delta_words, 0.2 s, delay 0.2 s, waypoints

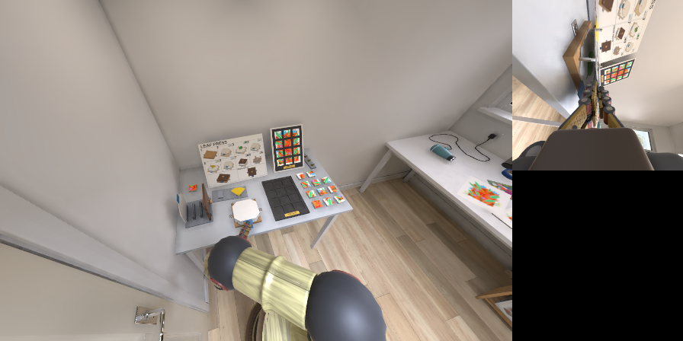R -44 873 418, 34 14 93, -3 -99 16, 1. Base. Camera 930, 0 73 68, 100 0 0

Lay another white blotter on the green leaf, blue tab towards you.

R right 1 down 7 tipaway 2 tipleft 1 close 1 B500499500
